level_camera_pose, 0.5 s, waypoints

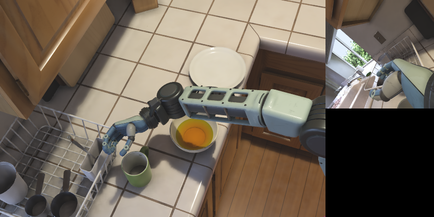R -237 924 473, -34 6 -94, -93 10 34, 36, tips 13 15 104, 18 63 105, 3 64 105, -10 63 102, -23 64 92. Camera 1117, -10 84 54, 99 11 0
R441731368466506406407510534036t500500500i500500500m500500500r500500500l500500500

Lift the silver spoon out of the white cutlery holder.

R423731384466506406407510534027t500503501i500497500m500497500r500498500
